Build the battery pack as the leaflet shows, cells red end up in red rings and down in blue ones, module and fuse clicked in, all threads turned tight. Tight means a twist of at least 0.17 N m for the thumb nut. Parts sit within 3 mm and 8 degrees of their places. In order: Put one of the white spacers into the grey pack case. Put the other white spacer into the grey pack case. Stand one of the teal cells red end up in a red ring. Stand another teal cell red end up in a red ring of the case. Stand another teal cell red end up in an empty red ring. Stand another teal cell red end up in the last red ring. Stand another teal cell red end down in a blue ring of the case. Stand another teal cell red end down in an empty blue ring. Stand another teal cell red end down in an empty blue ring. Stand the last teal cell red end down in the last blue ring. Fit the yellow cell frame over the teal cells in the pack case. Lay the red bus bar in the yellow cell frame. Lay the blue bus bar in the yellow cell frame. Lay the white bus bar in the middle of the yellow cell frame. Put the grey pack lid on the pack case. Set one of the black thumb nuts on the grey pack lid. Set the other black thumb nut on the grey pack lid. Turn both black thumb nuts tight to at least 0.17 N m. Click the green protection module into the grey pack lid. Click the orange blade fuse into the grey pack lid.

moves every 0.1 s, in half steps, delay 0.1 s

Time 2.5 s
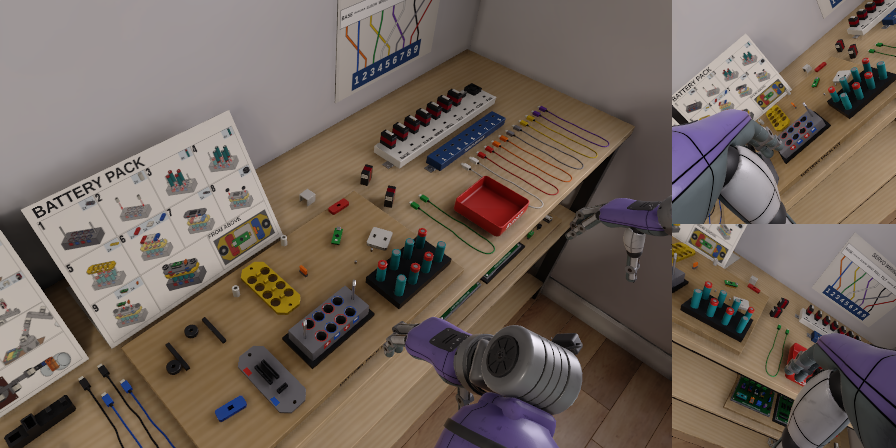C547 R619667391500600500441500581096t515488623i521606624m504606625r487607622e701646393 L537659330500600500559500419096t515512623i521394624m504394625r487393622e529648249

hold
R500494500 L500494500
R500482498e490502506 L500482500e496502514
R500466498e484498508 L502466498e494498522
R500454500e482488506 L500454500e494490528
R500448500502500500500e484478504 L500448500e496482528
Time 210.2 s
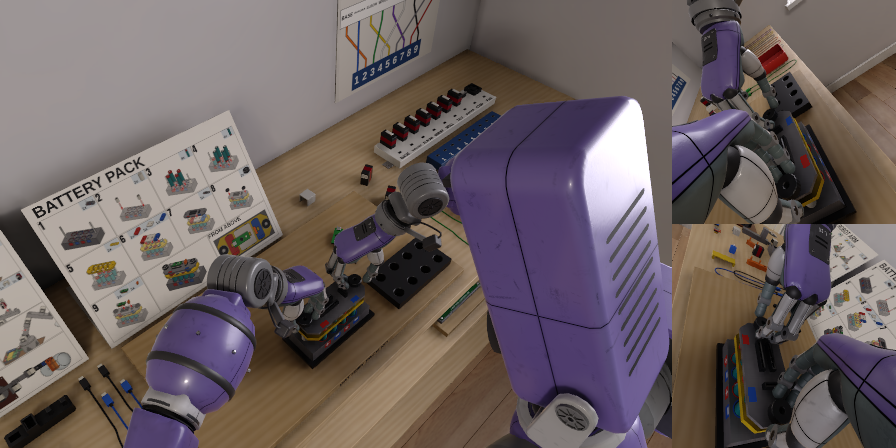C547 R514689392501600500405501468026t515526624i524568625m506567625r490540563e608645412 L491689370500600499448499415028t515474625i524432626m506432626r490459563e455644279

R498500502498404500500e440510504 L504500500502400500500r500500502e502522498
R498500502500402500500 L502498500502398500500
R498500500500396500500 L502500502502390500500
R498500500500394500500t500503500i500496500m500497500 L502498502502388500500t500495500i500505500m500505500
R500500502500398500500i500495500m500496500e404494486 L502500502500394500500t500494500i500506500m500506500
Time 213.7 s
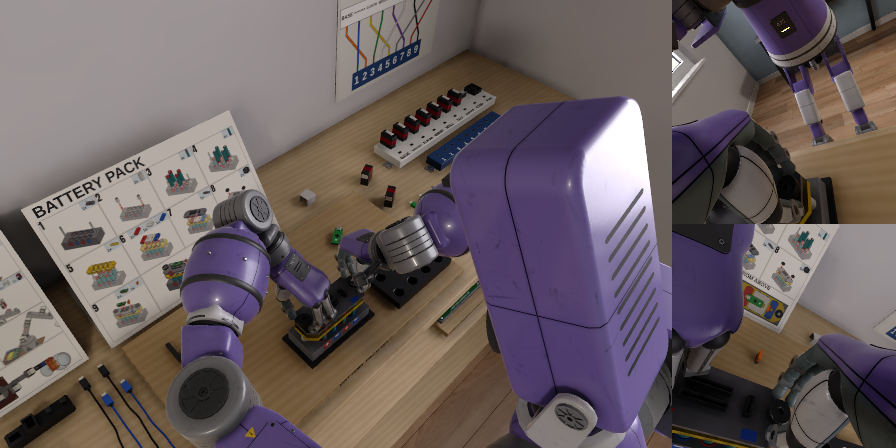C547 R513689392500600500449500586027t514526624i524568626m506568625r490542558e590646411 L491689370500600500408500539028t516474625i524432626m506431625r490460561e469646312

R500500500500458500500r500499505 L500500500500454500500r500500503
R500500500500432500500e566490504 L500500500500428500500e462506438
R502500500500412500500 L502500498502410500500t499500500
R502500500500400500500r500500501 L500498498502396500500
R502500502498396500500 L500500498500390500500e460496404
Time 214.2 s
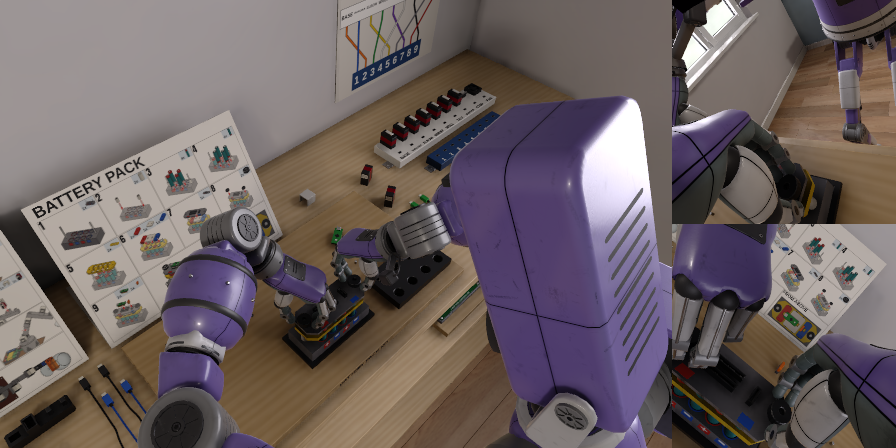C547 R513689392501600500416501555027t515526624i524568626m506568625r490540565e602645412 L491689370499600500400499493028t515475625i524432626m506432625r490460566e462647300

R500498504498398502500 L500498500500392498500
R500498504498402502500 L502500498502396498500
R500498502498406502500 L502500498502402500500
R498500502498408502500 L502500500502406500500
R498500502500406500500e452508504 L502500500502404500500e500504488
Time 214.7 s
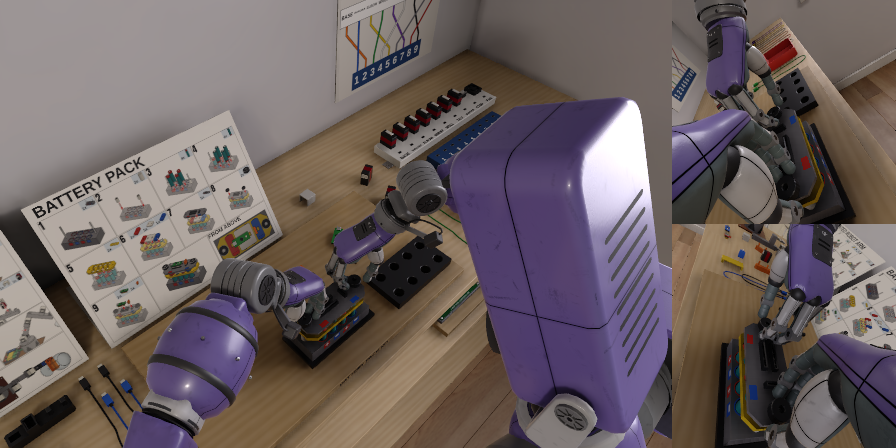C547 R514689392501600500405501469027t515526624i524568626m506568625r490540566e609645412 L491689370499600499447499415028t515475625i524432626m507432625r490460566e455644280

R498502502500404500500 L502500500502400500500e504532506
R498498500500400500500 L502498502502394500500
R500500500500394500500i500499500m500499500 L502500502500388500500t500499500i500502500m500501500
R500500500500398500500t500504500i500494500m500495500e404496490 L500498504500392500500t500494500i500506500m500505500
R498502500500402498500m500495500 L500500502500396500500i500506500
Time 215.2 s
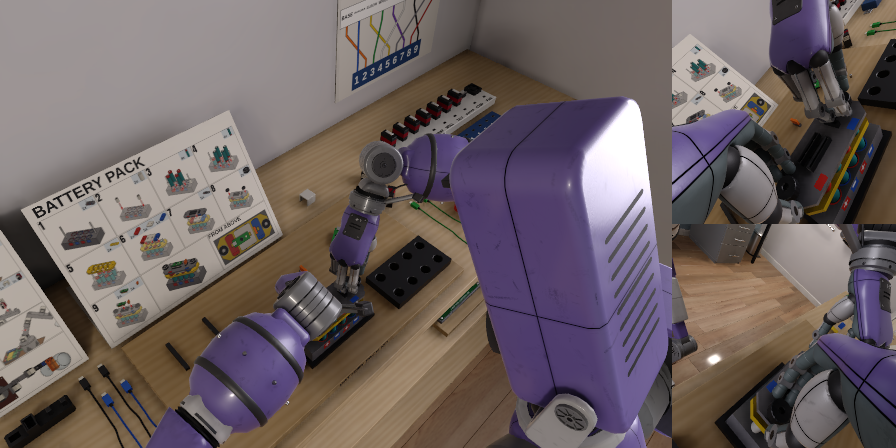C547 R514689392499600500471500404026t515526624i524567626m506567625r490540566e587647411 L492689370500600500543500410026t515474625i524433626m507433625r490460566e458648289

R498500500502418498500t500504501i500494500m500494500 L500500500500414502500t500494500i500507500m500505500
R500500502502442498500t500504500i499499499m500501499 L502502500498438502500t501500500i500507500m500500499e524484558
R500500502502476500500t500504499i499496499m500498499 L502502500498474502500t502493498i499504498m500504498
R500500502502510500500t501511496i498492497m500494497r500500498 L500502500498510502500t503485495i498506497m499507497r500499498e494480494
R502500500502544500500t501516494i498488496m500490496r500500497 L500502498498546500500t503482494i498506497m499508497r500500497
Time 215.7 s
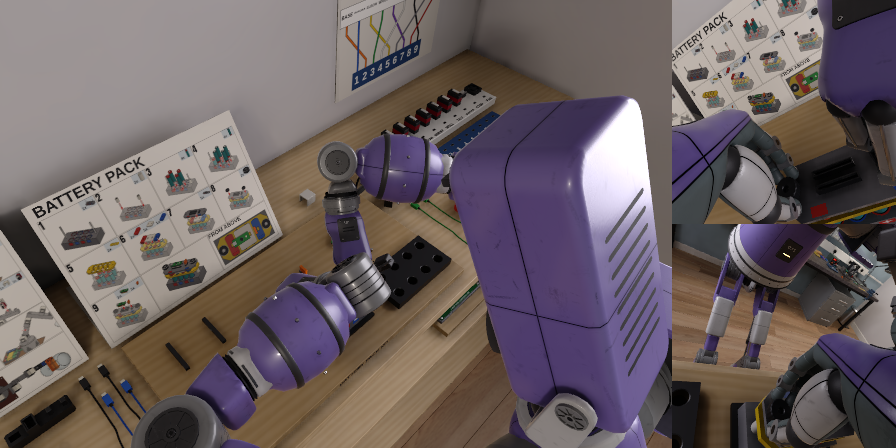C547 R513689392500600499521500402019t515530624i524564626m506564625r490540566e576647408 L492689370500600501583500444018t514471625i524439626m507436625r490460566e462646299

R502500500500572500500t501517494i498488496m500490496r500500497 L500500498498576500500t502484495r500500497
R502500500500594500500t503519493m499490496r500500497e588498518 L500500498500596500500t501483495i498509497m500508497r500500497
R502500500500604500500r500500497 L500500498500608498500t500481494i498510497m500508497r500500497
R502500500500604500500r500500497 L498500498500608498500t500479493i498511496m500509497r500500497
R502498500498600500500t503518494r500500497 L498500498500604498500r500500497
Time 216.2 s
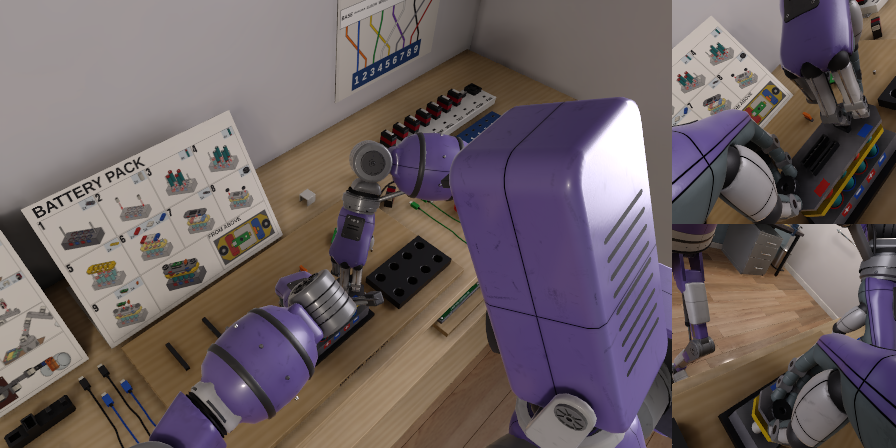C547 R514689392501600501451501413016t514531623i524562625m506563625r490540561e597647412 L492689370500600499522499402016t516469624i524438626m506437625r490459560e456645281

R502500500500598502500 L498500500502602498500i498512496r500499497
R502500500500596502500r500501497e564478498 L496500500502600498500m500510496
R502498500500594502500 L496500500502600500500
R502500500500594502500 L496500502500600500500r500499499
R500500500500596500500i498488496r500501499e506512498 L498500502500600498500
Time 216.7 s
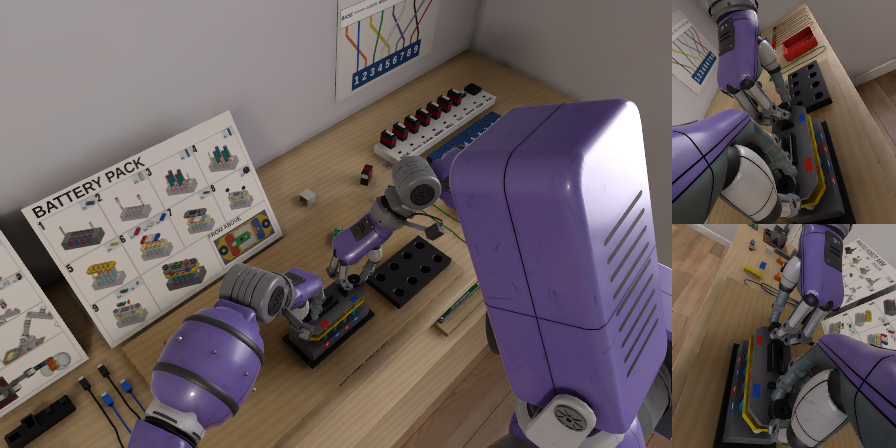C547 R514689392501600500404501471016t514531623i524562625m506563625r490541557e609644412 L491689370499600500445500416016t515468624i524438626m506436625r490459557e456647280

R500500500500598500500 L498500502500602498500
R500500500500606500500 L498500502500612500500
R500500500502602502500 L500500502500608500500e540488596
R498498498502598502500t502516495i498490497m500492497r500501500e420502502 L500500502500602500500t499482494i498511497m500509497r500499499
R500498498502578500500t501508498i499495499m500496499e426492500 L500500502498580502500t500492498i499505499m500504499
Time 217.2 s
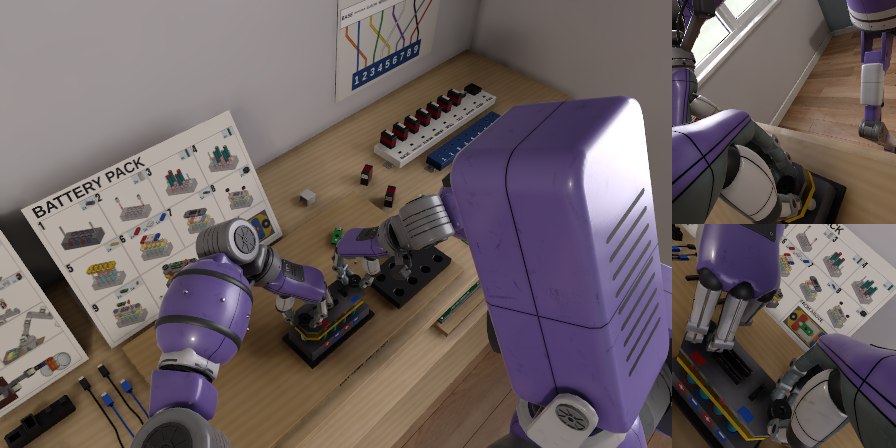C547 R514689392500600500422500563016t515531624i524562625m506562625r490542556e598647412 L491689370501600501400501504016t515468624i524438625m506437625r490458556e465647304

R500498500500556500500t500500499i500501500m500501500r500499500 L502500502498558502500t501500500i500499500m500499500r500501500
R500500500500522500500t500499500i500501500r500499500 L502500500500522502500t500501500r500501501
R500500500500486500500t500499500i500502500m500502500 L500500500500486502500t499501500i500498500m500498500
R500500500500452498500t500499500i500502500m500502500 L500500500500450502500t499501500i500498500m500497500e474504460
R500500500500426498500t500498500i500503500m500503500 L500500500500422500500t500503500i500496500m500496500
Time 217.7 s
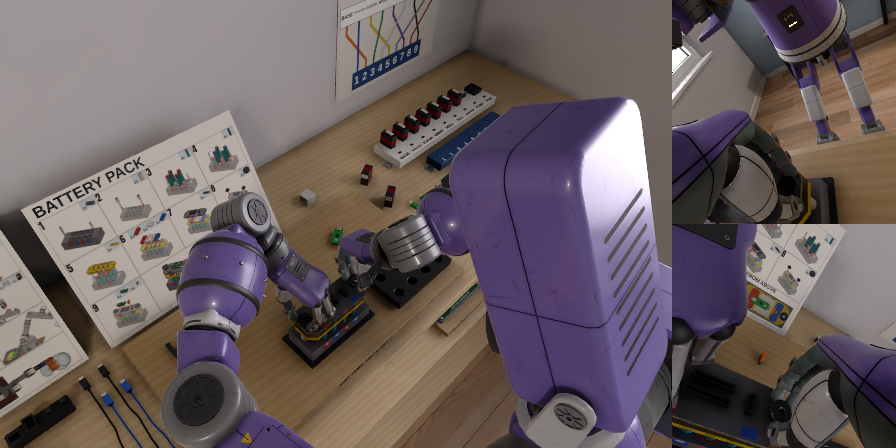C547 R513689392500600500442500581021t514528624i524564626m506564625r490542556e593646412 L491689370500600500405500531020t516471625i524436626m506435625r490458556e468647309

R502500500500406500500m500502500 L500500498500402500500e454506412
R502500500498398502500i500501500 L500500498500394498500i500497500m500499500r500500501
R502498500498396502500i500501500r500499504e554488496 L502498498500390498500t500501500i500499500m500501500r500501505e462492406
R500498502498400502500m500501500r500498506 L502500498502394498500r500501505
R498498504498402502500 L502500498502398500500r500501505
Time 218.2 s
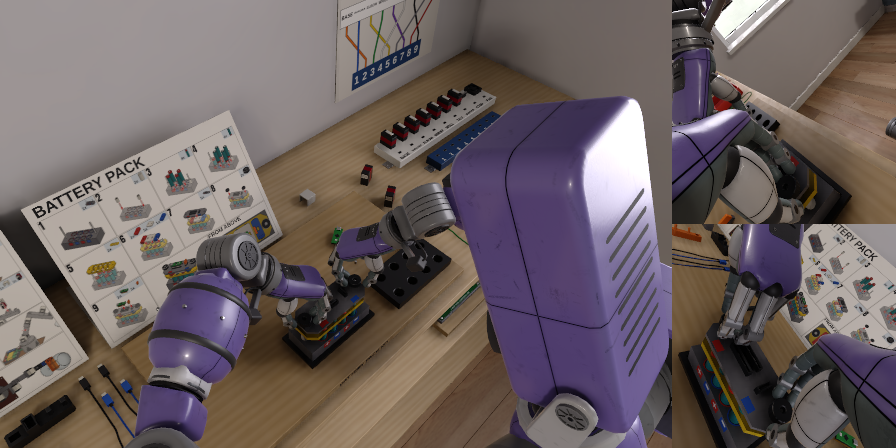C547 R514690392501600500400501507025t514527624i524567626m506567625r490541558e610644412 L491689370499600499418499442027t516474625i524432626m506432625r490459560e457646285

R498498504498406502500r500500505 L502500500502402500500r500501504
R498498502498406502500t501499501r500500504 L502498500502404498500r500501504e494492470
R498500500498408502500m501500500 L502500500502404498500e502522494
R498500500500402502500r500500502 L502500500502398500500e506532514
R498502502500400500500 L502500502500394500500
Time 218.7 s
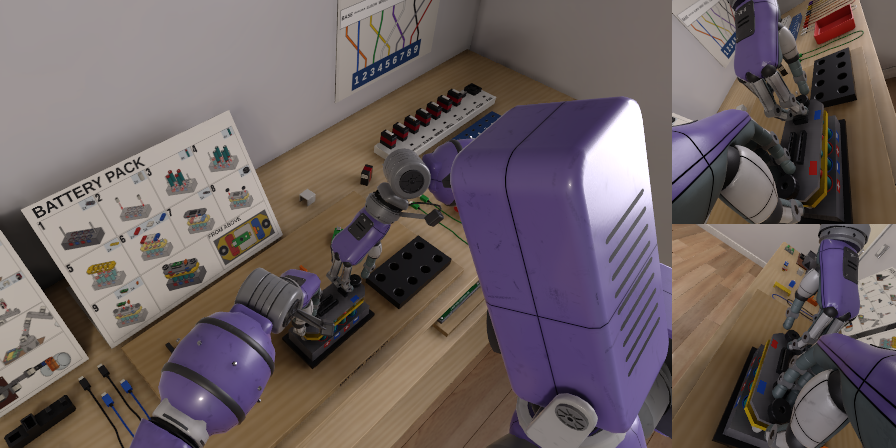C547 R514689392500600500429500429027t515526625i524567626m506568625r490540565e600646412 L492689370500600499493499400027t516474625i524432626m506432625r490460566e456647280

R498500502500396500500t500503500i500497500m500498500 L502498504500390500500t499497500i500504500
R498500500500398500500t500506500i500494500m500495500 L500500504500392502500t499494500i500507500
R498500500500406500500t500506500i500494500e410490484 L500500502500400502500i500507500e530504584
R498500500502426498500t500505500i500498500m500495500 L500500500500422502500t500495500i500507500e528494570
R498500502502450498500t500504499i499497499m500499500 L502500500498448502500t501495499i499503499m500502500e520478550
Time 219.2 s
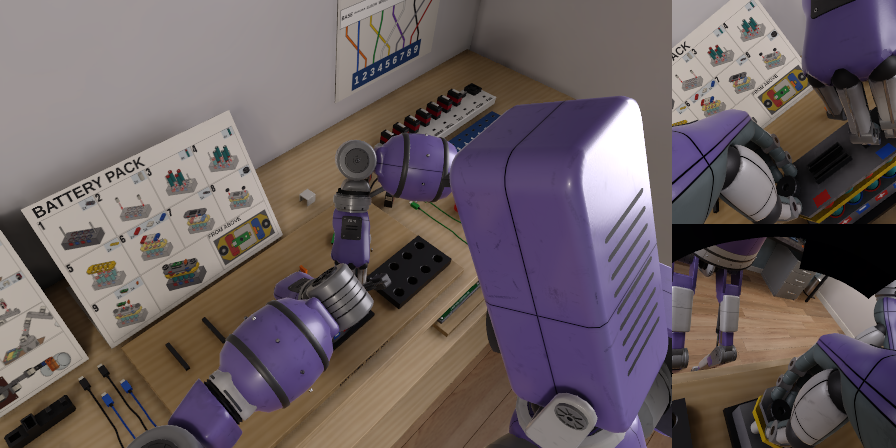C547 R513689392499600499502499400020t515529625i524564626m507564625r490540566e581647409 L492689370501600501570500428021t514470625i524437626m506432625r490460566e460649294

R500500502502486498500t500512496i499493498m499496498r500500498 L500502498498486502500t503487496i498507497m500506498r500499498
R502500502502522500500t500520493i498488496m499492496r500500497 L500502498498522500500t504480493i497510496m500509497r500500497
R502500500502554500500t501521492i498487495m499490495r500500497 L500500498498556500500t504479492i498512495m500508496r500500497
R500500500502578500500t502521493i498487496m500489496r500500497 L500500498498582500500t503478492i498514495m500508497r500500497
R500500500500594500500r500500497e588500516 L498500498500600500500r500500497
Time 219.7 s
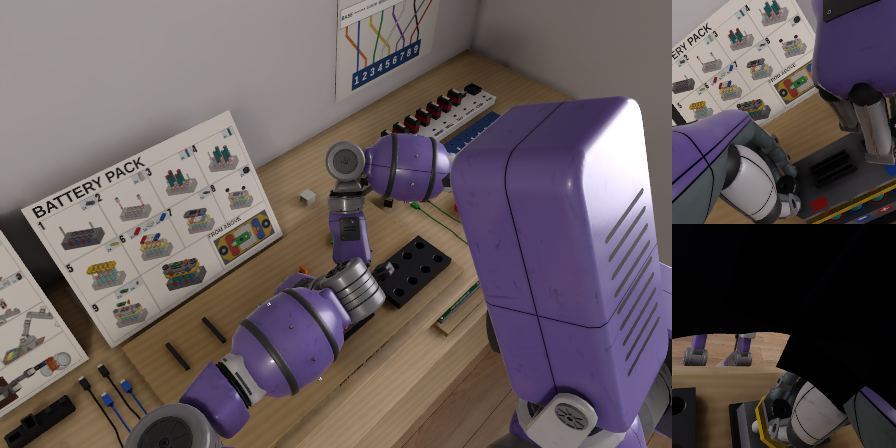C547 R514689392500600500497500400016t514532624i524562625m506563625r490540563e584647410 L492689370500600500567500425016t515468624i524437626m506436624r490460563e459646292

R500498500500604500500m500490496r500500497 L498500498500610500500t502479493r500500497
R502500500500604500500r500500497 L498500498500610498500r500500497
R502500500500598502500 L498500500500602498500
R502500500500594502500t504522492r500501497 L498500500502598498500r500499498
R500500500500594502500e556476498 L498500500502600498500
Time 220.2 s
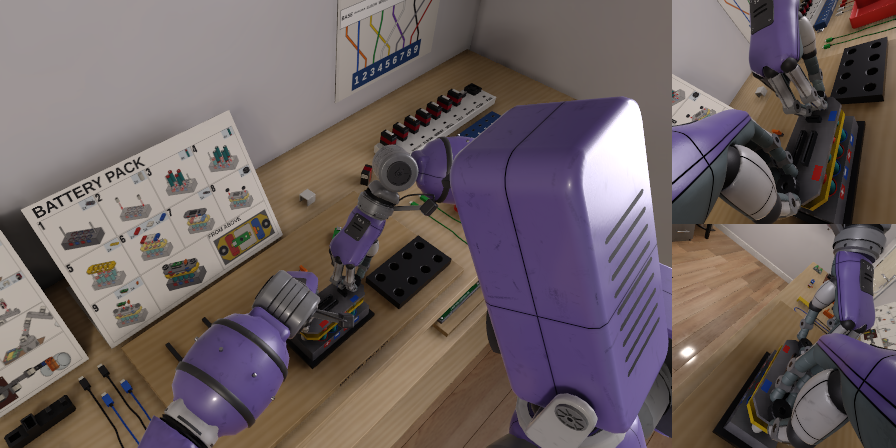C547 R514689392501600500421501439016t514531624i525562626m506563625r490540558e605646412 L491689370499600499481499402016t515468624i525438626m506436624r490459558e455646279

R500500498500594500500 L498500500502600498500
R500500498500592500500r500501499e518500498 L498500502500598498500r500499499
R500500498500596500500 L500500502500600500500
R500500500500600502500 L500500502500604500500
R500500500502604500500 L500500502500610500500r499499499e536494592
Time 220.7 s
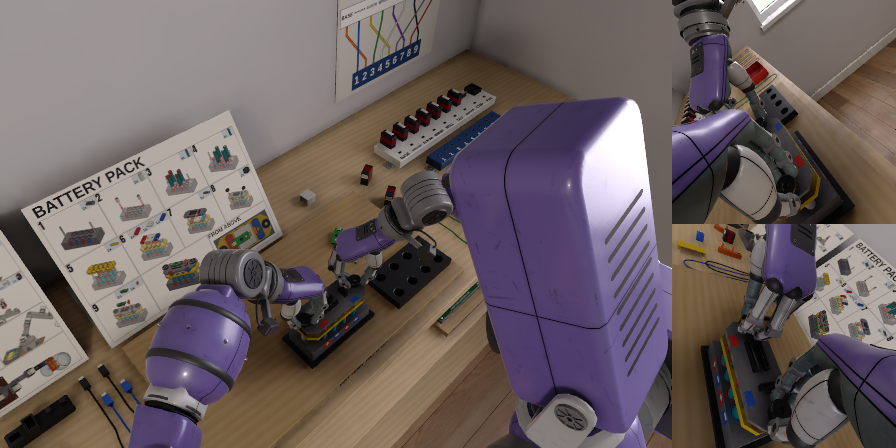C547 R514689392501600499402501518016t515531624i525562626m506563625r490542556e608645412 L491689370500600500412500453016t515468624i525438625m506436624r490458557e459650292

R498500500502602500500 L500500502500608500500e542480594
R498498500502594500500t503516495i498491497m500493497r500501500 L500500502500598502500t502484495i498510497m500505498
R498498500502572500500t501506498i499497499m500498499e428500498 L502500502500576502500t501494498i499503499m500502499r501500500
R500498500502548498500t500499500i500501500m500501500r500499500 L502500500500552502500t500501500i500499500m500499500r501501501
R500498500502524498500i500502500m500501500r500499500 L500500500500526502500t499501500i500499500m500498500
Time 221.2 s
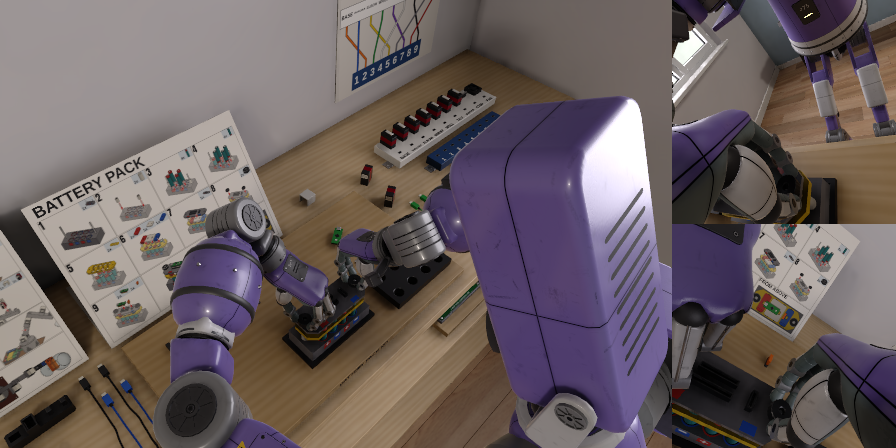C547 R513689392499600499443500582018t514530624i525562626m506563625r490543556e592645411 L491689370501600501406501533018t516469625i525437626m506436624r490457556e468647311

Rt500499500i500502500m500502500 Lt499501500i500498500m500497500
R500500500500502500500t501499500i500502500m500502500 L500500500t499501500i500498500m500497500
Rt501496500i500505500m500504500r500500502 Lt499503500i500497500m500497500
Rm500503500r500499505 Lt499503500m500499500
Rt500498500i499502500m500501500r500498506 Lt500503500i500497500m500501500r500500501
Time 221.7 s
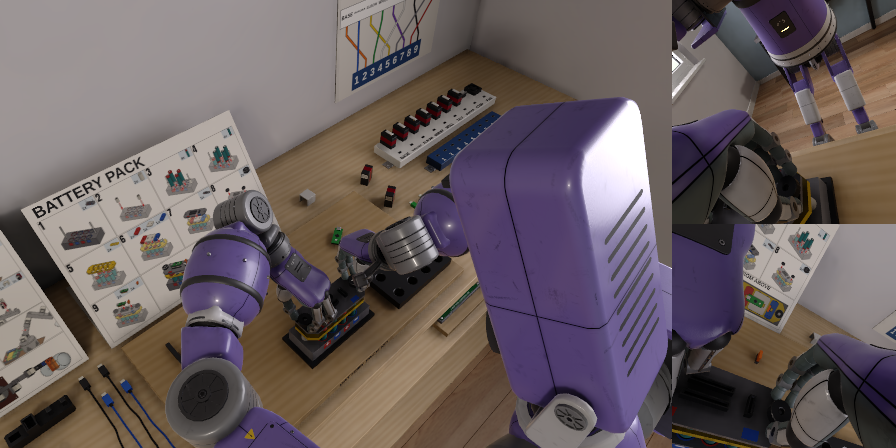C547 R513689392500600500449500586026t515527625i525567626m506568625r490542557e590646411 L491689370500600500408500539025t515472625i525434626m506432624r490458557e469646311

R500500500500498498500r500499506 L500500500498498500500i499498500r500501505
R500500500500484500500r500500505 L500500500498484500500i499499500m500501501r500501505e492496488
R500500500500468500500 L500500500500466500500m500500501r500501506
R502502498500442500500r500500502 L500500498500440502500r500501505
R502502498500420500500 L500500498500416500500
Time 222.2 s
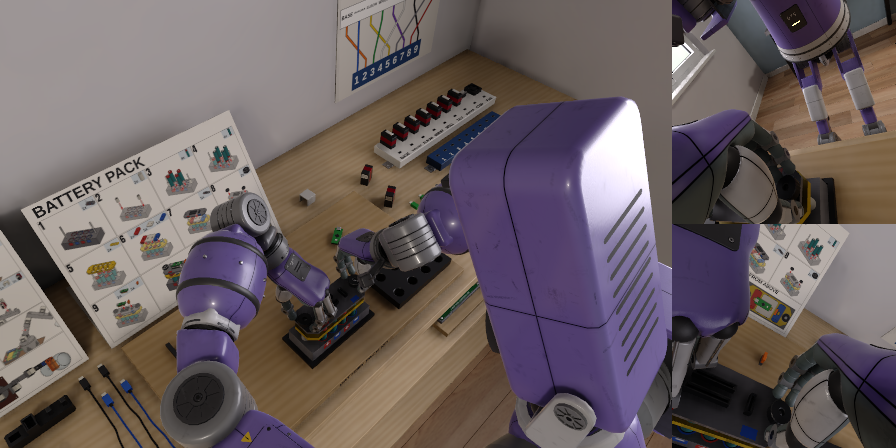C547 R513689392500600500440500580028t515525625i524568626m506568625r490541565e593645412 L491689370500600500404500528027t515474625i524432626m506433625r490459562e467646309

R502500500500404500500e580490498 L500500498500398500500e454506408
R502500502498396500500 L500500498502390500500
R500500502498396502500 L500500498502392500500
R500500504498400502500 L500500498502394498500e474484420
R500498504498406502500 L502498500502402498500
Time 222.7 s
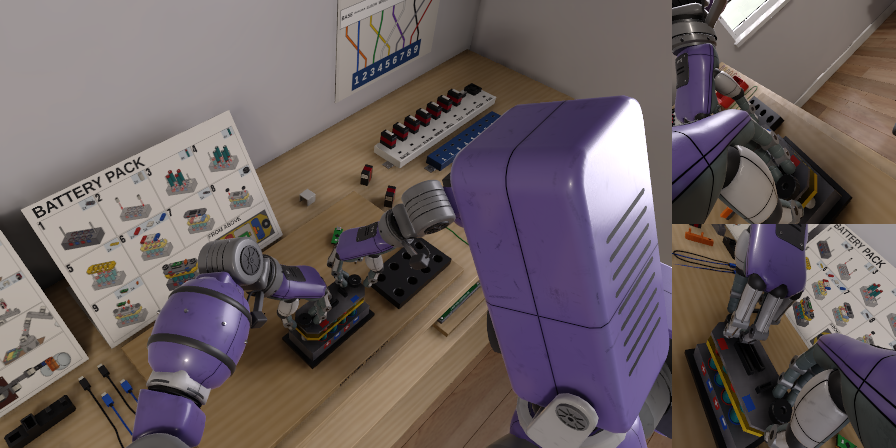C547 R514690392501600500400501509028t515525625i524568626m506568625r490540566e609644411 L491689370499600499417498445028t515475625i524432626m506433625r490460566e457647288

R498498502498408502500 L502498500502404498500m500499500
R498500502500410500500 L502500500502406500500e496504478
R498500502500404500500 L502502500502400500500e502530498
R500500500500400500500 L502500502502396500500
R500502500500398500500e414508496 L502500502500392500500
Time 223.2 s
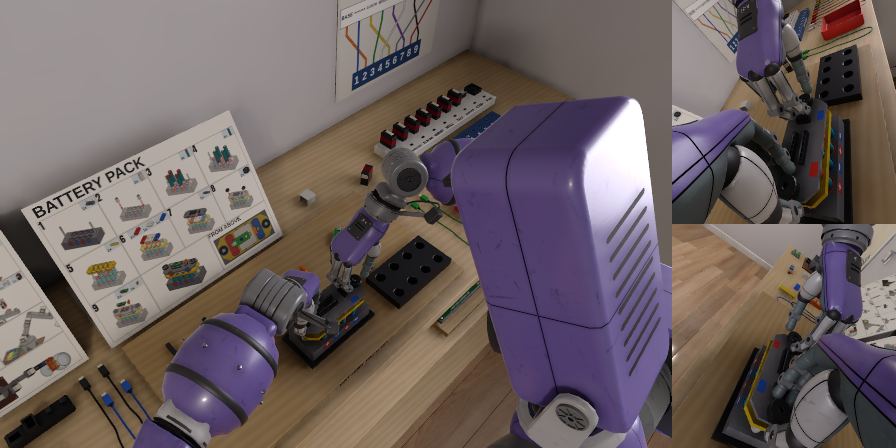C547 R514689392500600500427500432027t515525625i524568626m506568625r490540566e602646412 L492689370500600499489499401028t515475625i524432626m506432625r490460566e455646279

R498502500500396500500t500505500i500495500m500497500 L500498502500390500500t500495500i500505500m500504500
R498500500500398500500t500506500i500494500m500496500 L500500502500392500500t500494500i500506500m500505500
R498500500500412498500t500506500i500493500m500495500e414490484 L500500502500406502500t500494500i500507500m500505500
R500500500502432498500t500500499i500498499m500495500 L502500500498428502500m500505500e528496568
R500500502502462498500t500500499m500495500 L502500500498460502500t501494498i499503499m500503499e516478540
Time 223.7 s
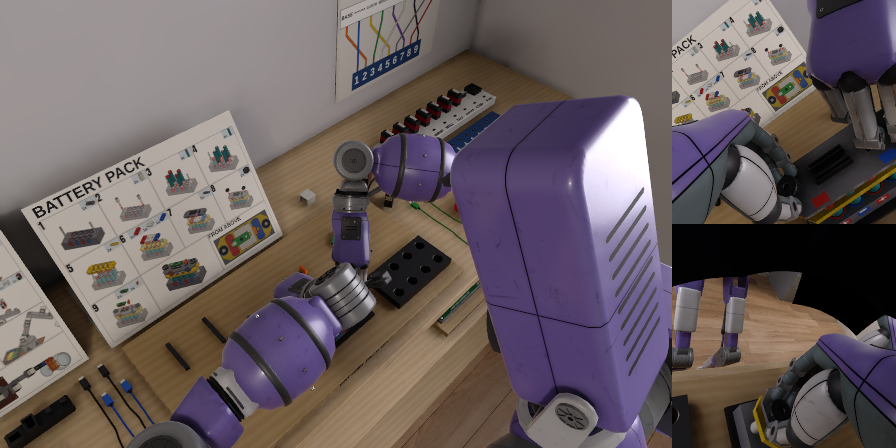C547 R513689392499600499506499400020t515529625i524564626m506564625r490540566e580647409 L492689370501600501573500432020t514471625i524437626m506436626r490460566e460649295

R500500502502496498500t500508498i499494498m500499499 L500500498498496502500t503486495i498507497m500506497r500500498
R502500502502530498500t501515497i498490498m500496498r500500497 L500502498498532500500t504478492i498510496m500509495r500500497
R502500502502562500500t501519494i498488497m500494496 L500500498498564500500t503478492i498511496m500510495
R502500500502584500500t503520494i498488496m500491496r500500497 L500500498500588500500r500500497
R502500500502598500500t504521493i498487496m500490496r500500497e594500516 L500500498500602500500r500500497
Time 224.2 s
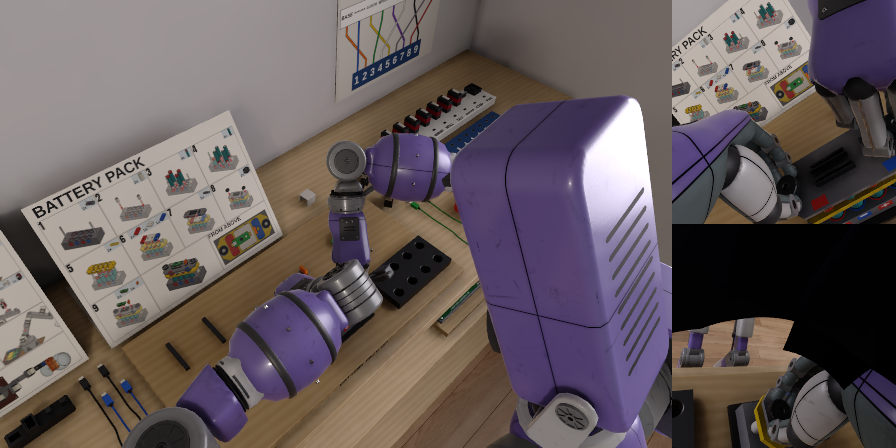C547 R513689392500600500492500400016t514531624i524562626m506563625r490540563e585647410 L492689370500600500562500422016t515469624i524438625m506437625r490460563e458646290

R502500500500604500500t504521493 L498500498500608498500
R502500500500602502500r500500497 L498498500500606498500t501480493i498512496r500500497
R502500500500598502500m499490496r500500497e580486500 L498498500502602498500
R502500498498594502500 L498500500500598498500r500499497
R502500498498596502500t505521493r500501498 L498500500500598498500
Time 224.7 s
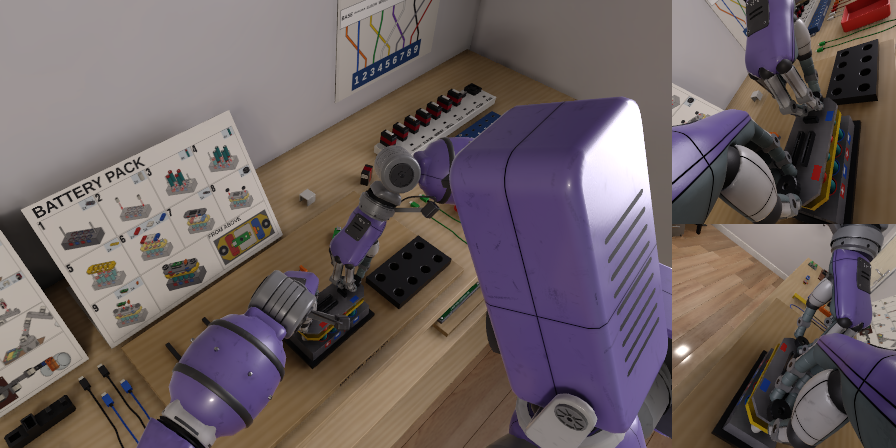C547 R514689392501600501424501436016t514531624i525562626m507563625r490540559e603646412 L492689370500600499484499401016t515468624i524437626m506437625r490460559e455646279

R502500498500596500500 L498498500500600500500
R502500498500596500500e514502498 L498498500500600500500r499499499
R500500498500598502500r500501499 L498500500500602498500
R500500498500602502500 L498498500500606500500
R500500498502604500500 L500498500500608500500r500499499e538494596
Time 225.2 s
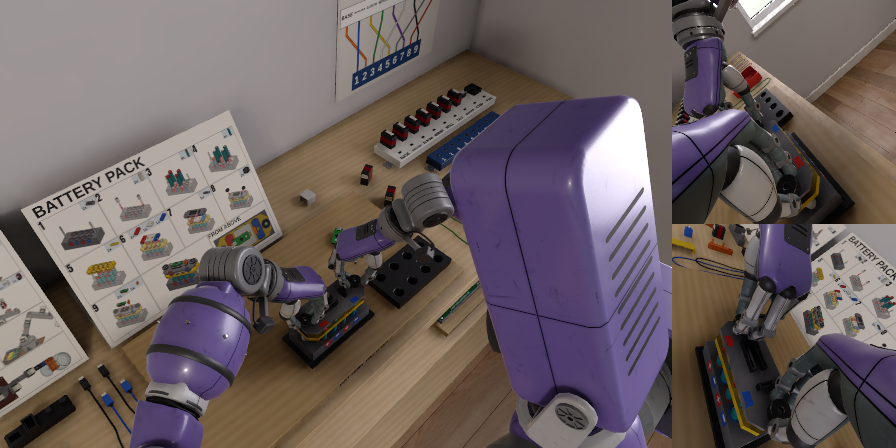C547 R514689392501600500401501515016t515531624i525562626m506563625r490542557e609644411 L491689370500600500413500450016t515468624i524437626m506437625r490458556e458649289

R498500498502600500500r499501499 L500498502500604500500e542478592
R498500498502588500500t503513496i498492497m500494497r500501499e418496500 L500498502500590500500t501488497i499507498m500506498
R498500498502564502500t500502500i500499500m500499500r500499500 L500498500500566502500t500498500i500501500m500501500r500501501
R500500498502538500500t500499500i500501500m500501500r501499501 L500498500500538502500t500501500i500499500m500499500
R500500498500502500500i500502500m500502500 L500500500500500502500i500498500m500498500
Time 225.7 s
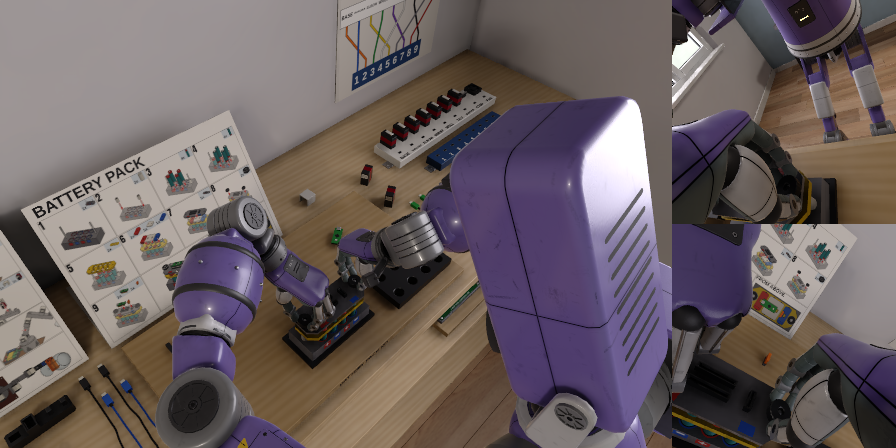C547 R514689392500600500444500583018t514529625i525562626m506563625r490542556e592645411 L491689370501600500406500534018t515470625i524437626m506436625r490458556e468646311

R500500500500470500500t501499500i500502500m500502500 L500500500498464502500t500501499i500498499m500498499
R500500500500440500500t501498500i500503500m500502500 L500500498500432500500t500502500i500498500m500497500e464504442
R500500500500420500500t501496500i500506500m500504500r500499503 L500500498500410500500t500503500i500497500
R502500500500408500500i499504500m500503500r499499505 L500502498500396500500m500499500
R502502500498404500500t500499500r499499506 L502502498500390498500r500501503e460500404
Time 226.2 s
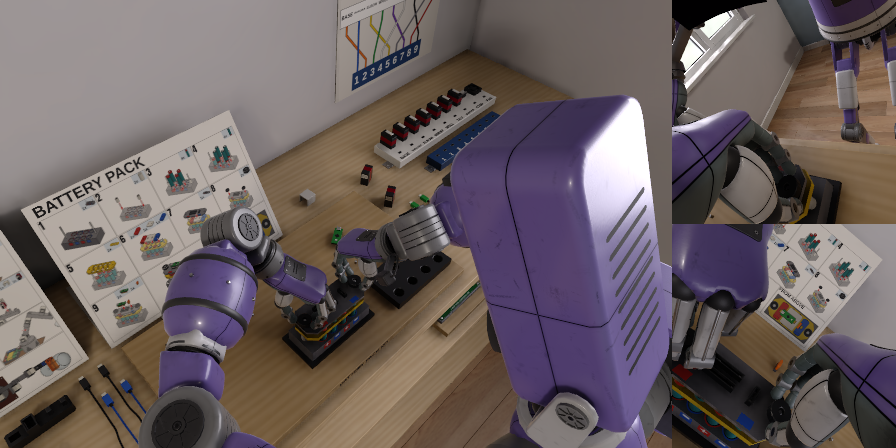C547 R513689392501600500419501558025t515527625i525567626m506566625r491542557e601645412 L491689370499600500400499495024t515472624i524433626m506433625r490458556e463647300

R502500502498402502500i499499499r500499505 L502500500502388498500t500501500r500501505
R500500502498404502500r500499504 L500500500502392500500r500501505
R500500502498412502500e498498500 L502500500502398500500m500499501r500500504
R498500502498416502500 L502500498502404498500i499500500r500500503
R498500502500418502500 L502500500502408498500r500500503
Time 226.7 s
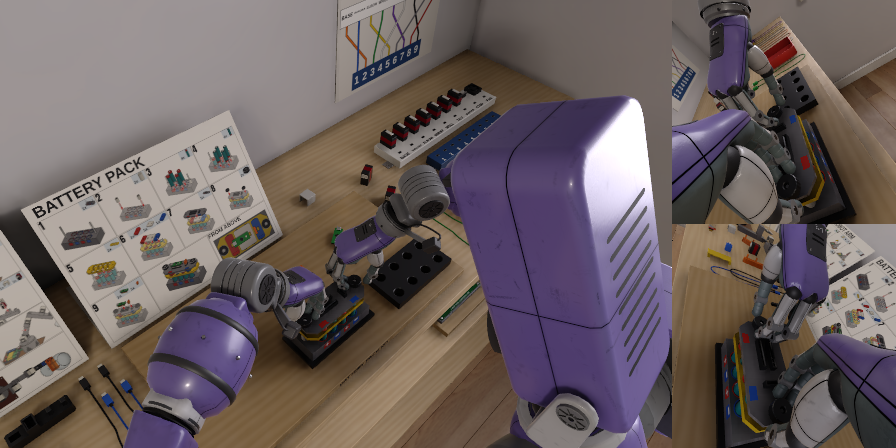C547 R514690392501600500404501471027t515526625i524568625m506568625r490540565e609644412 L491690370499600499455499411026t515474624i524433625m507432625r490459563e455643279

R498500502500416500500 L502500502502408500500
R500500502500414500500 L504500502502402500500
R500502502500406500500r500500501e426506500 L502500502500394500500r500500501
R498502500500404500500 L502500502500390500500
R498500500500406500500 L500500502500394502500
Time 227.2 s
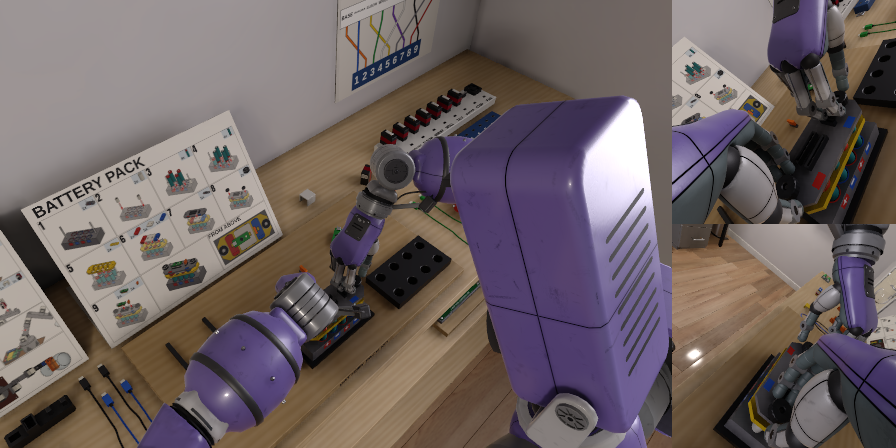C547 R514690392500600500445500417027t515526625i524568625m506567625r490540566e597647412 L492690370501600500530499405027t515474624i523432625m507432626r490460565e456643284

R498500500500422498500 L500500502500412502500
R500502500502442498500 L500500500498432502500
R500502500502464498500 L500500500498458502500
hold
hold
